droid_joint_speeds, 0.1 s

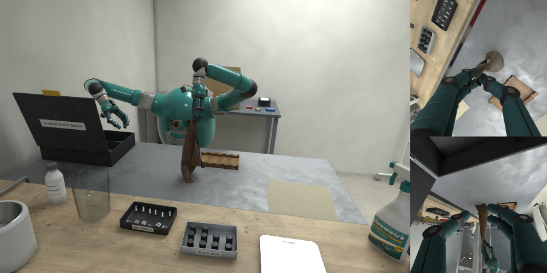R joints 131 106 -89 115 -43 55 46, 486 -215 183, 27 68 -68, -95 30 -8, 30, tips 0 -24 145, 12 23 147, -12 23 146. L joints 144 68 -78 89 -82 97 -97, 580 183 282, 41 1 -91, -79 -49 -36, 0, tips 0 7 147, 12 -3 148, -12 -4 148. Torso joints 370. Base. Camera 1670 389 621, -92 -14 -36, -16 99 3

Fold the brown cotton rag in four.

[-0.09, 0.00, -0.01, 0.15, 0.10, -0.35, 0.03, 0.76, 0.000, 0.000, 0.000, 0.000, 0.000, 0.000, 0.000, 0.000, 0.000, 0.08, -0.12, 0.08, -0.08, 0.05, 0.07, -0.31, 1.00, 0.000, 0.000, 0.000, 0.000, 0.000, 0.000, 0.000, 0.000, 0.000, 0.001, 0.000, 0.000, 0.00]
